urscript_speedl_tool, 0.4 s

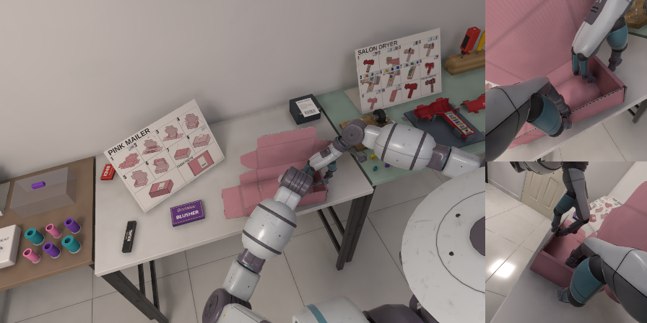R 188 1131 828, -4 100 0, -99 -4 -14, 39, tips 22 29 153, 30 88 154, 6 90 154. L 66 1116 723, 2 99 -13, 27 -13 -95, 0, tips 21 -47 153, 30 -63 155, 6 -66 153. Base. Camera 2029, -8 77 64, 99 11 0

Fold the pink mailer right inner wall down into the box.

speedl(in_tool([-0.001, -0.003, -0.005, 0.01, 0.00, 0.00]), a=5) # right
rq_move(197) # right
set_thumb([0.000, 0.015, -0.002]) # right
set_index([0.000, -0.012, -0.002]) # right
set_middle([0.000, -0.011, 0.000]) # right
speedl(in_tool([0.000, 0.000, 0.000, 0.00, 0.00, 0.00]), a=5) # left
rq_move(255) # left
set_thumb([0.000, 0.000, 0.000]) # left
set_index([0.000, 0.000, 0.000]) # left
set_middle([0.000, 0.000, 0.000]) # left
set_base([0.000, 0.000, 0.000])
